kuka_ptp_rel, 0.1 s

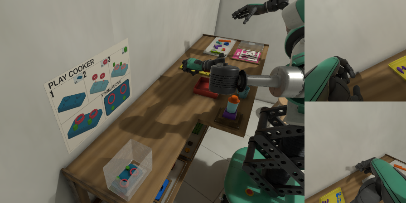R joints 8 59 54 143 68 -90 86, 430 -342 306, 60 48 -64, 69 -72 10, 96, tips 15 -12 123, 21 106 124, 4 106 125, -13 107 122, -28 104 102. L joints 105 30 -109 112 11 -67 113, 602 -16 67, 50 -22 -84, -86 -2 -51, 10, tips 17 -30 106, 18 -65 108, 6 -44 74, -10 -40 66, -22 -39 60. Torso joints 165. Base. Camera 244 1021 650, 40 -70 -60, -87 -49 0

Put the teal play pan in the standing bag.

R: PTP_REL {A1 -0.10, A2 -0.06, A3 -0.09, A4 0.05, A5 -0.12, A6 0.06, A7 0.00}
L: PTP_REL {A1 1.09, A2 -3.87, A3 0.65, A4 -3.93, A5 7.38, A6 2.89, A7 -5.56}
L: GRIP(9.7)
